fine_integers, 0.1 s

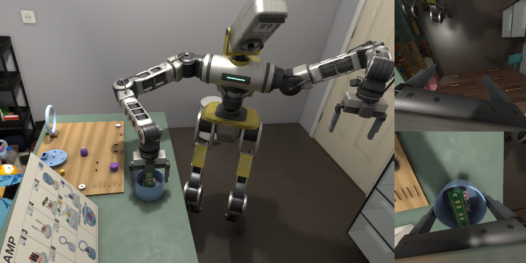R 492 -231 55, 0 0 -100, -41 91 0, 110. L 357 401 333, 0 0 -100, 0 100 0, 110. Base. Camera 1208 40 798, -82 -13 -56, -22 97 9
49201,-23089,5485,-6649,30691,11,11000,35669,40104,33283,-22,31403,2,11000,0,0,0

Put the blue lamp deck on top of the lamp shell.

49200,-23089,5985,-6646,30693,13,11000,35669,40103,33283,-22,31404,4,11000,-28,1,-2
